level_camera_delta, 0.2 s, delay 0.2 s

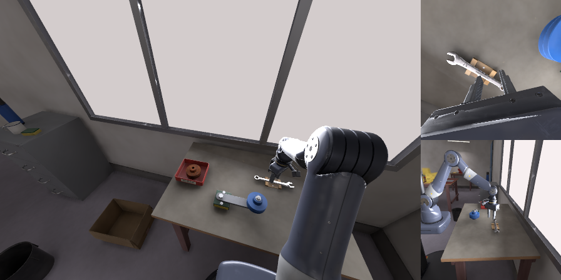R 337 616 450, 0 100 -1, -83 0 -56, 39. Base. Camera 706, 0 62 78, 100 0 0

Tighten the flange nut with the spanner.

R524513523499433500500 B500500500
